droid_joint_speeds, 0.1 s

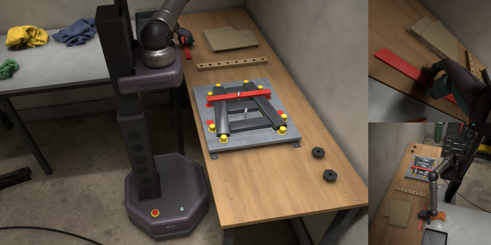R joints -65 84 37 59 92 -69 -53, 246 593 854, 0 0 -100, 100 -2 0, 24, tips 15 28 124, 24 67 125, 6 67 124, -10 40 64, -21 39 57. Torso joints 829. Base. Camera 48 -1070 1804, 6 71 -70, 99 -14 -6

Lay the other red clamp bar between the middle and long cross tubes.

[0.03, -0.09, 0.02, 0.08, 0.02, -0.03, 0.00, 0.91, 0.002, 0.011, -0.001, -0.001, -0.025, -0.005, 0.002, -0.023, -0.003, 0.000, -0.004, -0.013, 0.008, 0.011, -0.013, 0.000, 0.000, 0.000, 0.00]
